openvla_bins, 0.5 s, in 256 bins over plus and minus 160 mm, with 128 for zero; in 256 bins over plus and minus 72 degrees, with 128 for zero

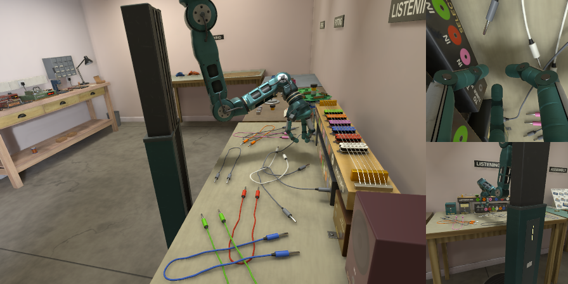R 366 -16 1014, 24 91 33, -46 -20 87, 29, tips 0 -23 153, 20 11 152, -19 11 153. Base. Camera 505, -10 -92 -38

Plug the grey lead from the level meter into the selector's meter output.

117 146 86 128 110 128 49 128 128 128 128 128 128 128 128 128 128 128 128
